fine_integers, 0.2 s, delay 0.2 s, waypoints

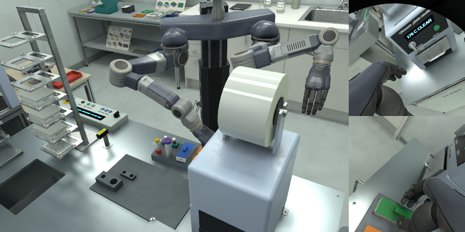R 451 -94 87, -3 1 -100, 50 87 -1, 25, tips 15 27 125, 23 66 125, 6 68 126, -10 41 66, -21 39 59. L 462 270 304, 0 0 -100, -87 50 0, 96, tips 15 12 123, 21 -106 124, 4 -106 125, -13 -107 122, -28 -104 102. Base. Camera 1340 -207 898, -82 -2 -57, 3 100 -8
45124,-9377,8691,-8051,-30063,18,2506,1515,2678,12465,2348,6607,12546,570,6761,12576,-991,4054,6593,-2103,3939,5924,46247,26960,30443,15708,-27176,-23,9600,1507,1201,12308,2108,-10567,12423,401,-10620,12530,-1253,-10690,12154,-2813,-10438,10222,0,0,0

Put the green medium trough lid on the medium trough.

42259,-9893,14831,-8060,-30148,-87,2448,1534,2654,12468,2358,6692,12552,669,6657,12572,-995,4055,6599,-2147,3937,5862,46207,26935,30472,15757,-27162,-35,9600,1507,1199,12309,2108,-10566,12423,401,-10620,12530,-1253,-10690,12154,-2813,-10438,10222,0,8,1
